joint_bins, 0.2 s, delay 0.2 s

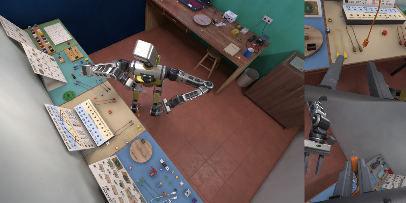R joints 120 43 -76 106 -54 45 -62, 386 19 484, 24 91 -34, 56 16 81, 11. L joints 95 78 -90 134 -72 36 -16, 383 124 214, 36 -77 -53, -90 -43 0, 40. Torso joints 307. Base. Camera 852 86 1245, -47 0 -88, -15 99 8

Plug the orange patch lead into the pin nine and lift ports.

128 128 128 128 128 128 127 0 128 128 128 128 128 128 128 94 128 131 128 117
